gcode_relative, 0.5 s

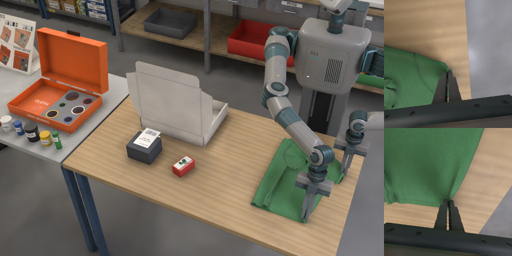R 794 133 817, 34 0 -94, 0 100 0, 5. L 497 215 815, 9 0 -100, 0 100 0, 4. Base. Camera 1888 244 2183, -66 -36 -66, -45 89 -3

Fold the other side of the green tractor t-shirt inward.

T1 G91 G1 X0.2 Y-0.5 Z0.0 A0.1 B-0.2 C0.0 S0.0
T2 G91 G1 X0.0 Y0.0 Z0.0 A0.0 B0.0 C0.0 S0.0
